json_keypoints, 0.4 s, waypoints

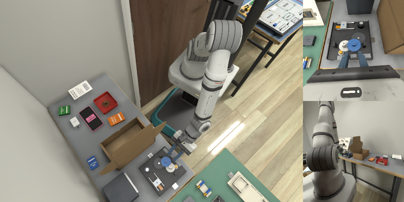R 553 187 893, 68 -11 -73, -16 -99 0, 29. Camera 785 235 1819, -39 -30 -87, -60 80 0
{"arm": {"points": [471.5, 200.1, 979.6, 556.9, 210.7, 892.5, 549.0, 162.7, 892.5]}}

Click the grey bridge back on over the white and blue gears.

{"arm": {"points": [471.9, 200.4, 980.5, 555.0, 196.7, 893.4, 551.7, 177.0, 893.4]}}
